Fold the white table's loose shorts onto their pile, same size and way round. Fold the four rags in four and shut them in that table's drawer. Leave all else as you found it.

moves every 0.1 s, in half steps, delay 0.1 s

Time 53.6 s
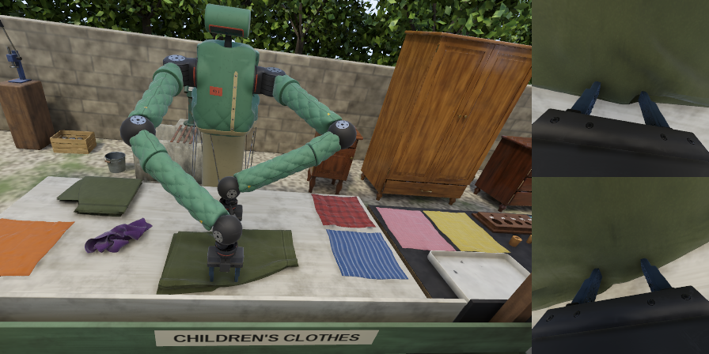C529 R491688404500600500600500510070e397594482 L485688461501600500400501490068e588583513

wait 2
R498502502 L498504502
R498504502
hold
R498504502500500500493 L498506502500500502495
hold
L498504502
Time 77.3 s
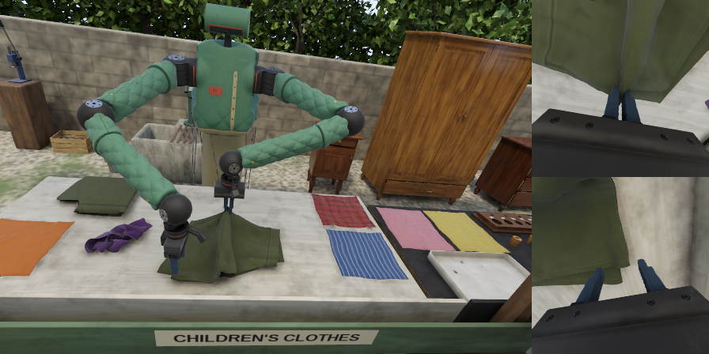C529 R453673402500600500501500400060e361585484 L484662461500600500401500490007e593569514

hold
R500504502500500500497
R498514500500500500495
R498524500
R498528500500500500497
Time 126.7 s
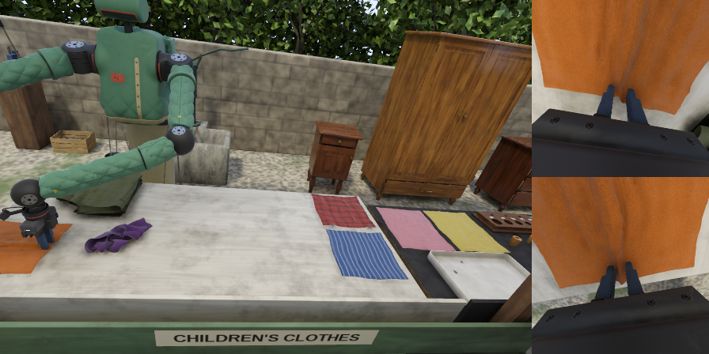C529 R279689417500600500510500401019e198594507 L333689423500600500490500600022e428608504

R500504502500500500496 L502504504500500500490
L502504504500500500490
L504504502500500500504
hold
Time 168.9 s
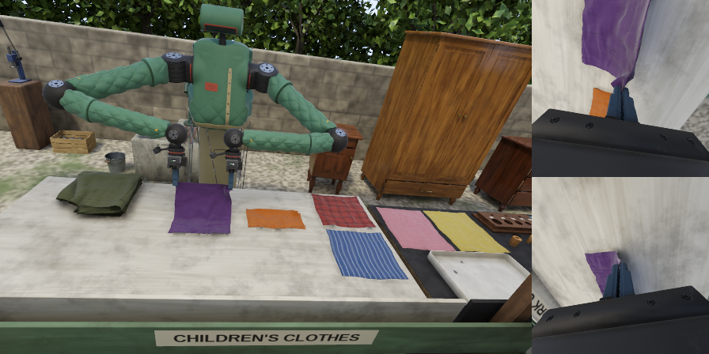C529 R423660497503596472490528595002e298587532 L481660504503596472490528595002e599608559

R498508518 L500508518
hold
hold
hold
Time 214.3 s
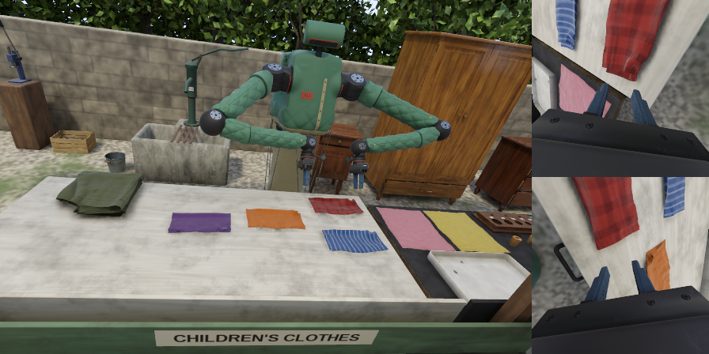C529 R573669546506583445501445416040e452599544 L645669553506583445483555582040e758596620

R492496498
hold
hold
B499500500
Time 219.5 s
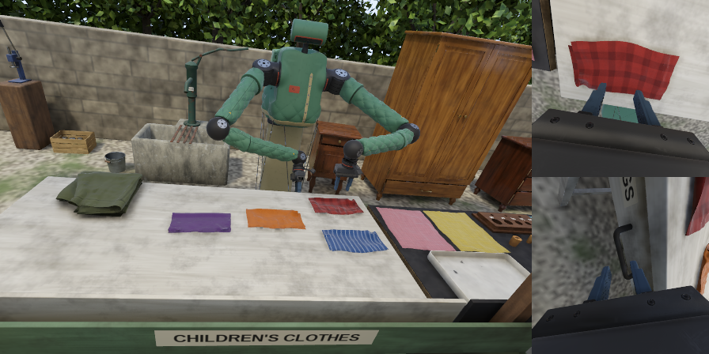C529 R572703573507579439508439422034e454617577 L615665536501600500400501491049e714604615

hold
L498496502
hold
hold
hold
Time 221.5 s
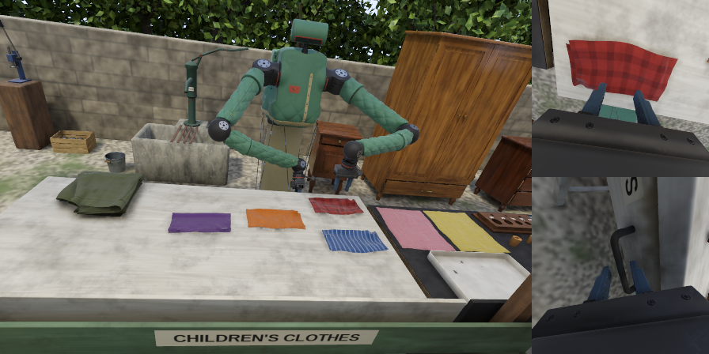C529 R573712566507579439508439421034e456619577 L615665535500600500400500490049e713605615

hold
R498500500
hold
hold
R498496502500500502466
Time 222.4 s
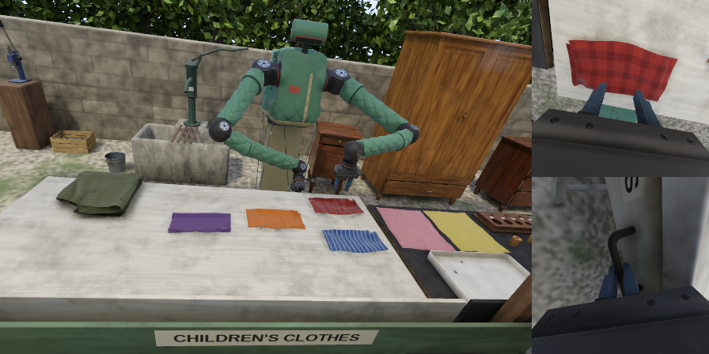C529 R573714564506579439508439422012e456620577 L615665535500600500400500490049e713605615

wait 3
R498500512
R496500522
R496500536502500500500
R494500544504500500500
R494500548506500500500e500506504
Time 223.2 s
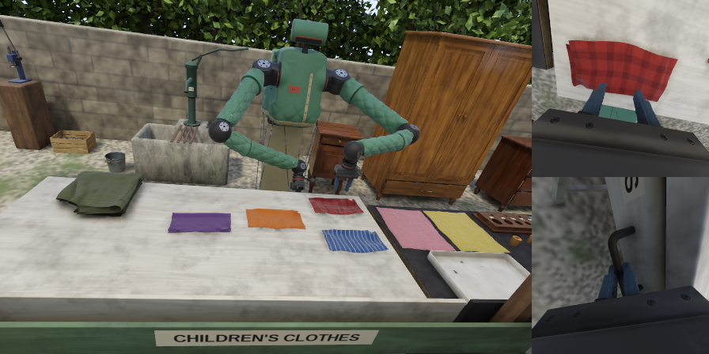C529 R573714567506579439508438422012e456621578 L615665535500600500400500490049e713605615

R494500546508500500500e500504502
R494500546508500500500e498504502
R494500546510500500500
R494500546512500500500
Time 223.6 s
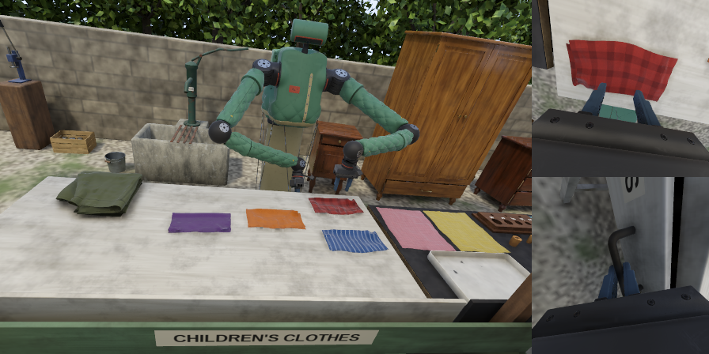C529 R572714575506581442508441420012e456622579 L615665535500600500400500490049e713605615

R492500546512500500500
R492500546512500500500
R492500548512500500500
R492500548512500500500
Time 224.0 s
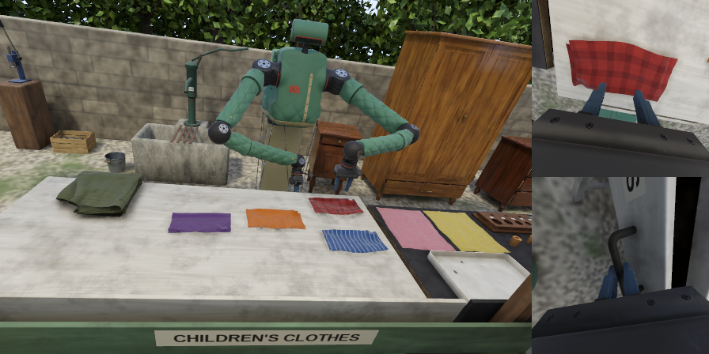C529 R571714581505584446509446416012e455624580 L615665535500600500400500490049e713605615

R492502546512500500500e498502502
R492502546512500500500
R492502546512500500500
R492502546512500500500
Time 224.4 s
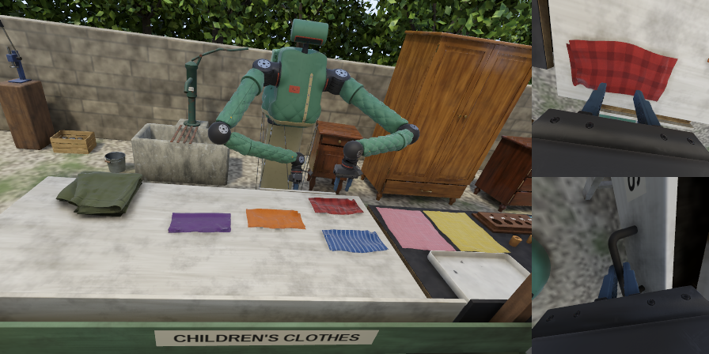C529 R571714590505588453509452413012e455625581 L615665535500600500400500490049e713605615

R492502546512500500500
R492502546512500502500
R492502546512500502500
R492502540510500502500e498504502
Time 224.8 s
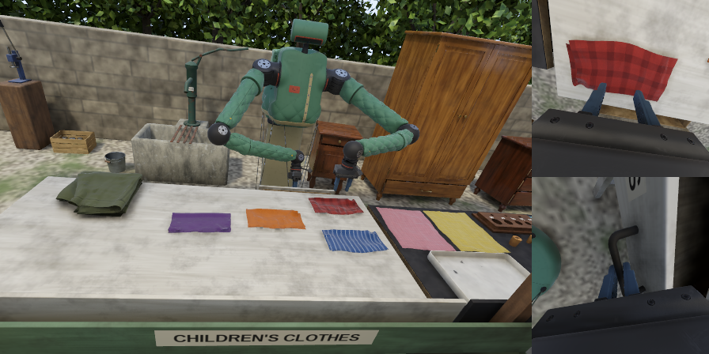C529 R570714598505591458509458410012e454627582 L615665535500600500400500490049e713605615

R492502530508500500500
hold
R494502516
hold
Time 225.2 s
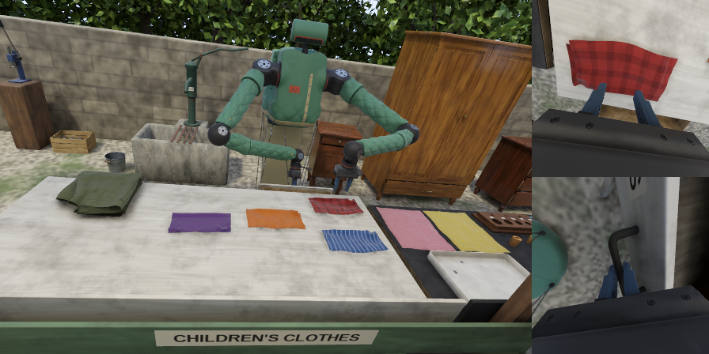C529 R570714601505592461509461409012e454627582 L615665535500600500400500490049e713605615

R494502512
hold
R494502512
R494502518506500502500
R492502526508500502500
R492502534510500502500
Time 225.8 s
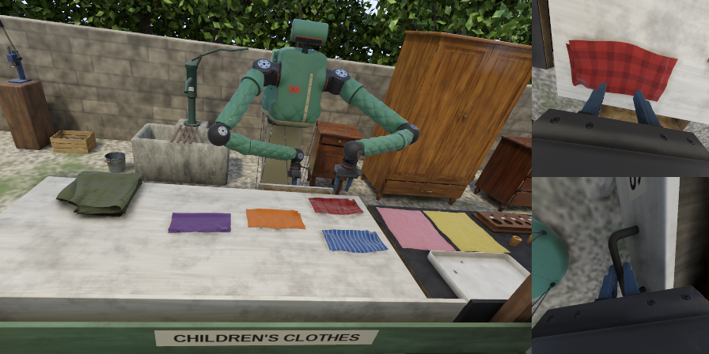C529 R570714602504593462509462408012e454628583 L615665535500600500400500490049e713605615

R492502540510500502500
R492502542510500502500e502504502
R494504542512500502500e502502500
R494504540512500502500
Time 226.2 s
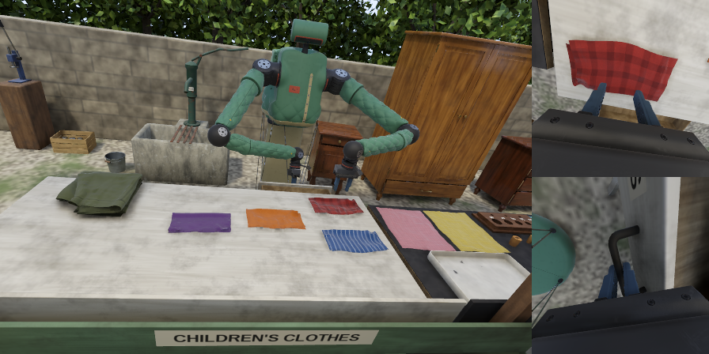C529 R569714608504594467510467406012e454629583 L615665535500600500400500490049e713605615

R494504542512500502500
R494504542512500502500
R494504540512500500500
R496504536510500500500
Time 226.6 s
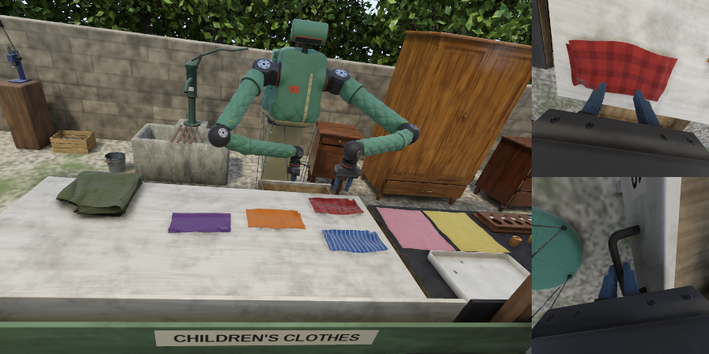C529 R568714615503596473510473404012e454631584 L615665535500600500400500490049e713605615

R496504530508500500500
hold
hold
hold
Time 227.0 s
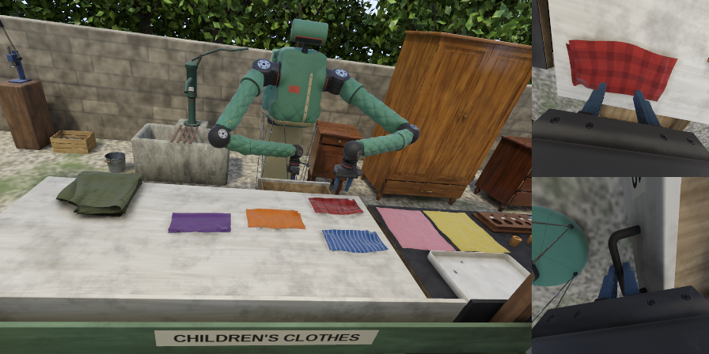C529 R568714618503597475510475404012e454632585 L615665535500600500400500490049e713605615

R496504526508500502500
R496504540512500502500
R494504548514500500500e500506504
R496504544512500500500
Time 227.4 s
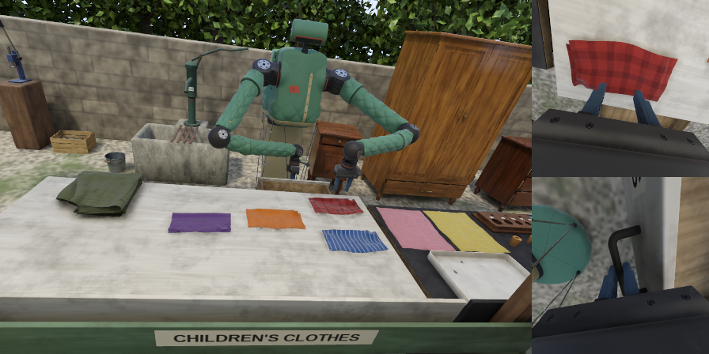C529 R568714622502598479510479403012e455633586 L615665535500600500400500490049e713605615

R496504532510500500500
hold
R498504512504500500500
hold
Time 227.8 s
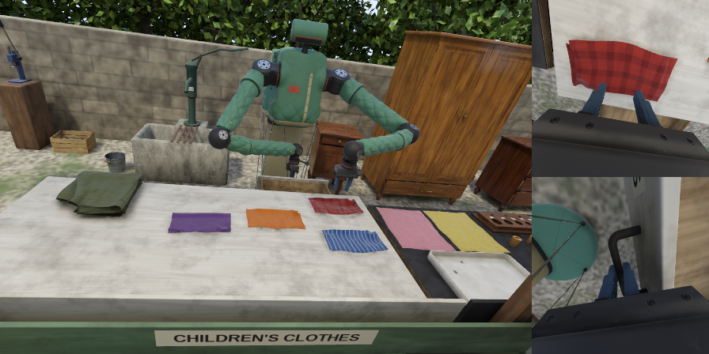C529 R567714626502598483510483402012e455633586 L615665535500600500400500490049e713605615

R498504512
R496504526506500500500
R496504540508500500500
R496504546510500502500
R496504544510500502500
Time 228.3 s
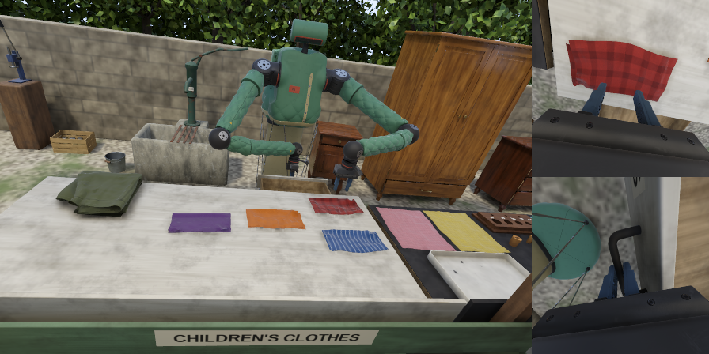C529 R567714630502599485510485402012e455635587 L615665535500600500400500490049e713605615

R496504532508500500500
hold
hold
hold
R498504526508500500500
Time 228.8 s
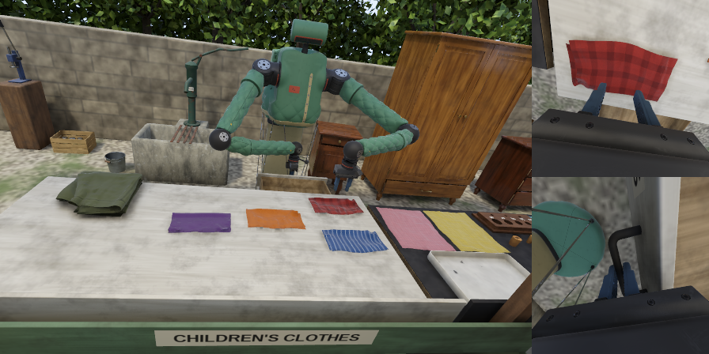C529 R567714633501599488510488401012e455636588 L615665535500600500400500490049e713605615

R496504540510500500500
R496504548510500500500
R496504546510500500500e500508506
R496504532
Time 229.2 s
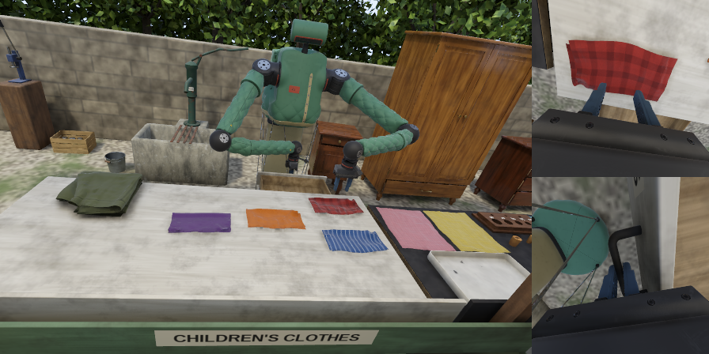C529 R566714640501600492510492401012e456639589 L615665535500600500400500490049e713605615

R498504518
hold
hold
R498504522506500500500
R496504534
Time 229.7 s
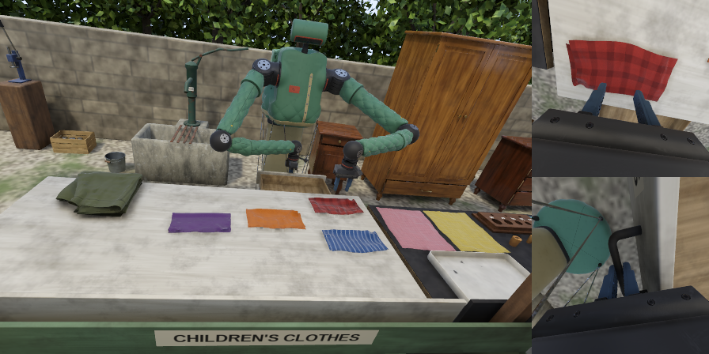C529 R566714641501600493510493401012e456639590 L615665535500600500400500490049e713605615

R496504542506500500500
R496504540
R496504530
hold
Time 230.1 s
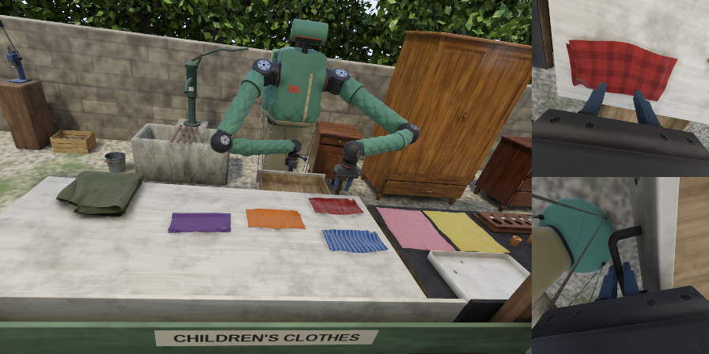C529 R565714647501600494510494401012e457642592 L615665535500600500400500490049e713605615

hold
hold
R500504508504500500510
R500502506504500500522
R500502504
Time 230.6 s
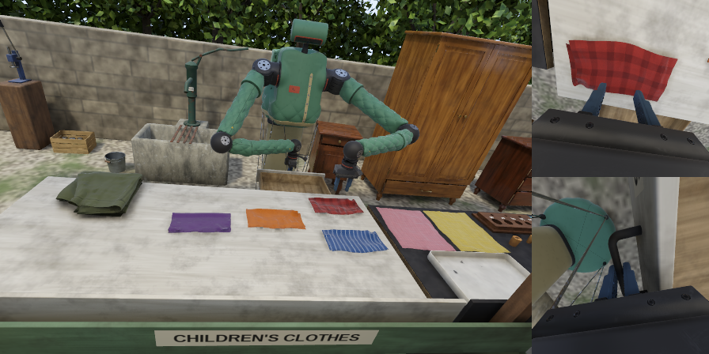C529 R565714648500600495510495401016e457642592 L615665535500600500400500490049e713605615

R500498498
hold
hold
hold
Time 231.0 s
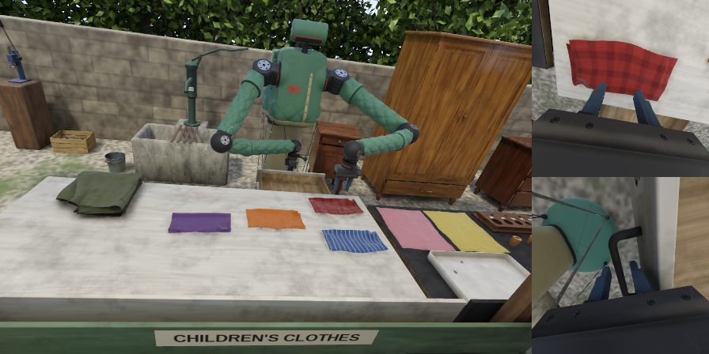C529 R566714648500600496510496401034e456642592 L615665536500600500400500490049e713605615

hold
R498474502
R498448504502500500503e498476482
R496430504504500500500e498468476
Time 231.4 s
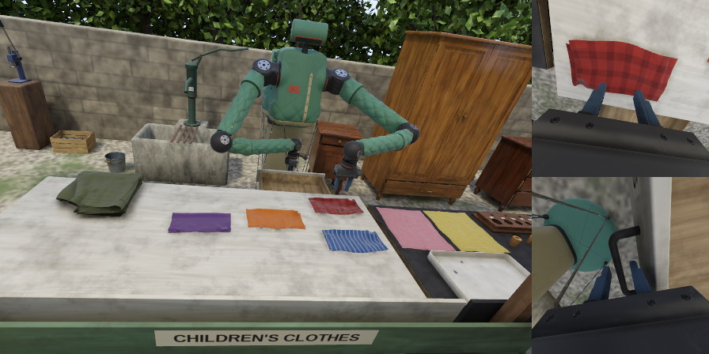C529 R565709648501600497510497401034e456640590 L615665535500600500400500490049e713605615

R496418502504502500500
R492418492504508500500
R486422484502516500500 L498496502
R478424464500522500500
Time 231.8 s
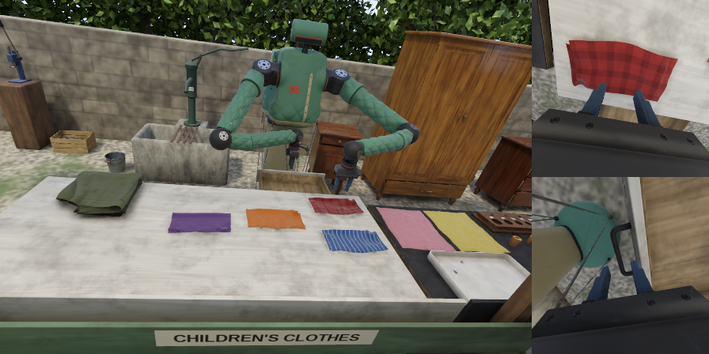C529 R564692646501600500504500400037e454634587 L615665535500600500400500490049e713605615

R474428448500524500503
R470438438500524502500e442440490
R470448432500524502500e440438494
R472456432500524500500e438446502
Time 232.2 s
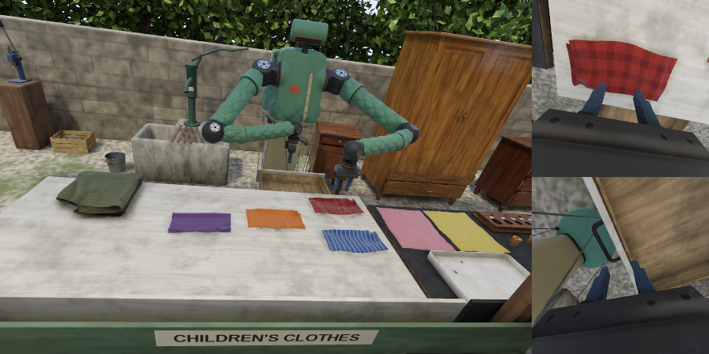C529 R558678632500600500486500401040e443623585 L615665535500600500400500490049e713605615

R472464434500524500504e440454508
R472468432500526500500e444456510
R474470428498526500500
R476472428498524500500
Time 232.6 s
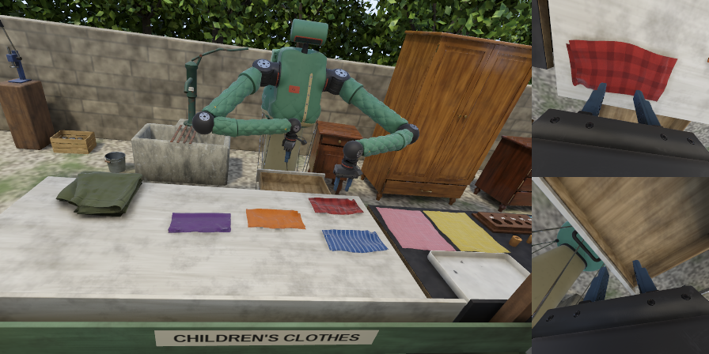C529 R552671617500600500467500406044e431614587 L615665535500600500400500490049e713605615

R476474422500524500504
R474478418500526500500
R474480416500526500500
R474484414498524500500e470468510
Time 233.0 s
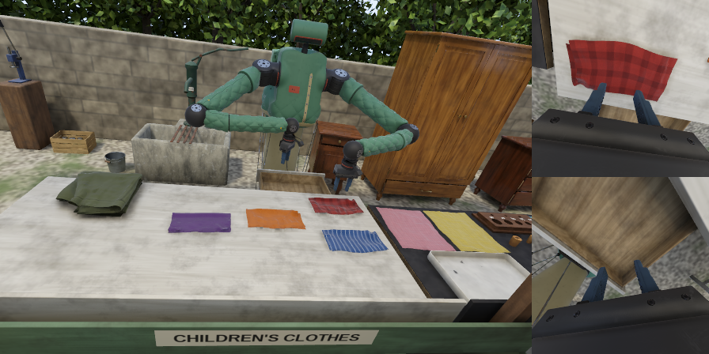C529 R548667601500600500452500412048e424608590 L615665535500600500400500490049e713605615

R476488414498524500500e476468506
R480492426500520500500e484480506
R486496448500514500503
R492496472
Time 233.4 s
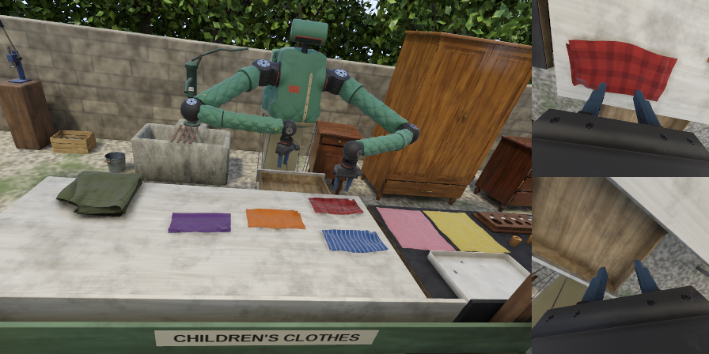C529 R543665583500600500437500422051e417602592 L615665535500600500400500490049e713605615

hold
hold
hold
hold
